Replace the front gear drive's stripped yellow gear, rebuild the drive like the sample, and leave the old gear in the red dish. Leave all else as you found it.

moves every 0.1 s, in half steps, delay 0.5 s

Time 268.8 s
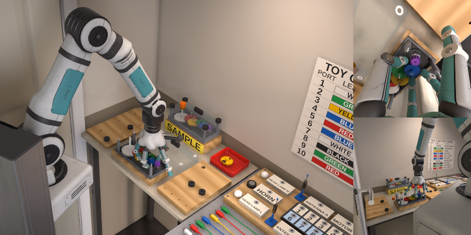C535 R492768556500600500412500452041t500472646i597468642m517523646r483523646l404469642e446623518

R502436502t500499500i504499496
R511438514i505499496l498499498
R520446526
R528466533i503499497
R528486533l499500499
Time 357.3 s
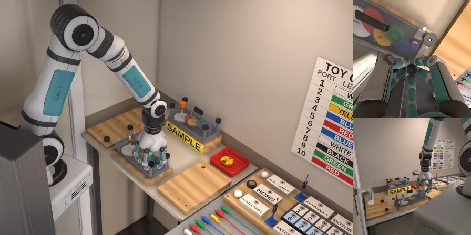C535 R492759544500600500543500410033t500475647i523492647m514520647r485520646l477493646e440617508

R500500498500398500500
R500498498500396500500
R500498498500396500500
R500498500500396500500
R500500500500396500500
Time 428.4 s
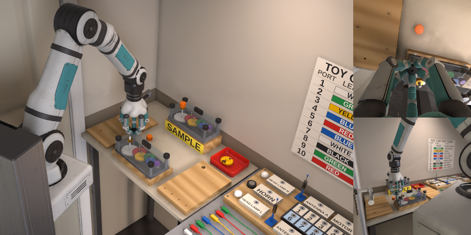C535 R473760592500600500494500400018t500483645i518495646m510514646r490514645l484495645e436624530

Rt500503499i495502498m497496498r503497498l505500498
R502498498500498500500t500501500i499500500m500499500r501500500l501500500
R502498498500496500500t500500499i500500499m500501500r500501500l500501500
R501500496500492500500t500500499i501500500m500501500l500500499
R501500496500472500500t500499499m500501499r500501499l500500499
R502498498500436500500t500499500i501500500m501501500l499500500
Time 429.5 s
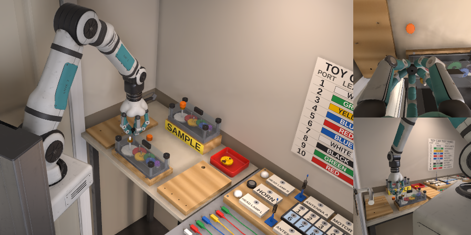C535 R473760592501600500492500400023t500480645i520494646m511516646r488516645l482494646e436624530

R502498498500396500500r498501501l498500501
R500498498500396500500t500499501i501500500r499501501
R500500498500396500500t500499501r499501501
R500500498500396500500m500501500
R500498498500396502500l499500500
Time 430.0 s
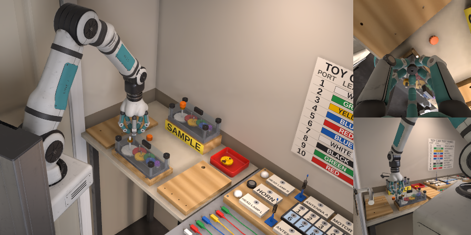C535 R473759592500600500579500438029t500477645i522493646m513518646r487518646l479493646e436624530

R500498498500396502500
R502498498500398500500
R502498498500396500500
R500498498500396500500
R500498498500396500500
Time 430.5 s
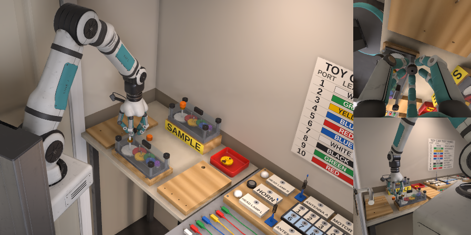C535 R473760592500600500597500523032t500476647i523493646m514519646r486519647l478493647e436624530

R500498498500396500500
R502498498500396500500
R502498498500396500500
R499498496500398500500
R499500496500398500500
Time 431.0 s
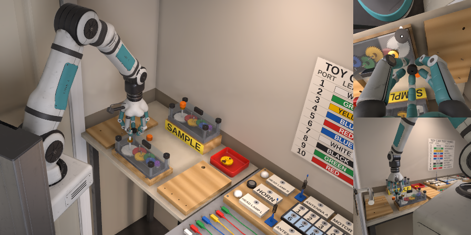C535 R473760592500600500524500597032t500476647i523493646m514520646r486519647l477493647e436624530

R500498498500396500500
R502498498500396500500
R502498498500396500500
R500498498500396500500
R500498498500396500500
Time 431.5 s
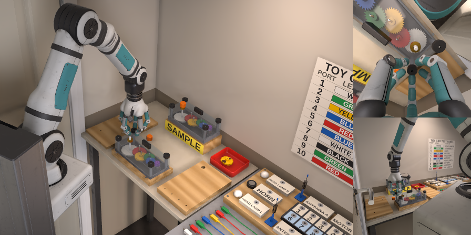C535 R473759592500600500440500580032t500476647i523493646m514520646r486519647l477493647e436624530

R500498498500396500500
R502500498500396500500
R502498498500404502500
R500498498500442502500
R500498498502480500500
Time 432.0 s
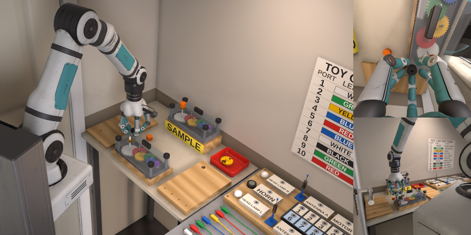C535 R473759592500600499402500483032t500476647i523493646m514520646r486519647l477493647e436624530

hold
hold
R502498498500502500500t500502500i499500500m500499500r501499500l502500500
R502500498500504500500t500506500i496501500m498496500r503496500l505501500
R500500498500508500500
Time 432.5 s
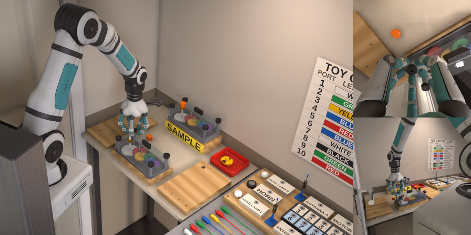C535 R473760592500600500433500426032t500476647i523493646m514520646r486519647l477493647e436625530

R500498498500510500500t500506500i495501500m497496500r503496500l505502500
R500498498500512500500t500501500i495501500m497496500r503496500l505502500
R499498496500522500500t500502499i498501500m498498500r501499500l502501500
R499498496500554500500t500506497i495502497m497496497r504494496l506501497
R502500498500584500500t500511494i491504494m494492494r506490493l511503493
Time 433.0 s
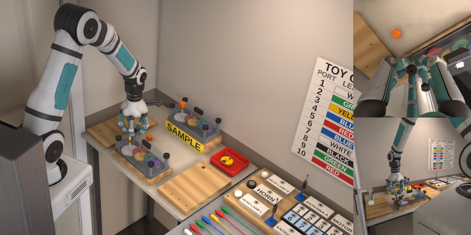C535 R473760592500600500432500427027t500479647i521493647m513518646r487517647l479493647e436624530

R502500498500598500500t500513493i487505492m492489492r508486491l515504491
R502498498500602500500i488504493l513503492
R500496498500602500500m493490493
R500496498500600500500
R502496498502600500500
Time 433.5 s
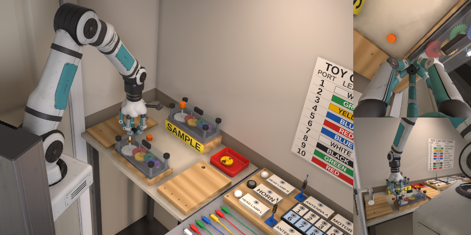C535 R473760592500600500408500461020t500482647i517494646m511514646r490515646l483495646e436625530

R502496498502602500500
R500496498500602500500
R500498498500600500500i489505494r506486492
R500498498500600500500
R502496498500600500500
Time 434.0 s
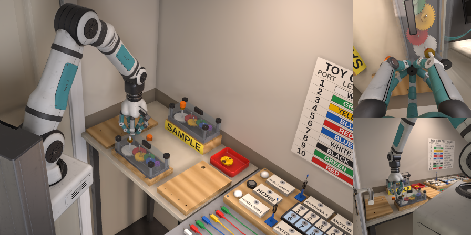C535 R473760592500600500416500554019t500482646i516494645m510514645r491515646l484495646e436624530

R502496498500600500500
R500496498500602500500
R500496498502602500500m493490494r505485492l513502493
R502496498502600500500
R502496498500600502500
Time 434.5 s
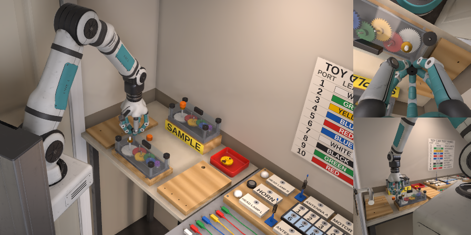C535 R473760592500600500496500600019t500482646i516495645m510514645r491515646l484495646e436625531

R500498498500602502500
R500498498500602500500
R499496496500600500500
R499496496500600500500
R502496498500602500500
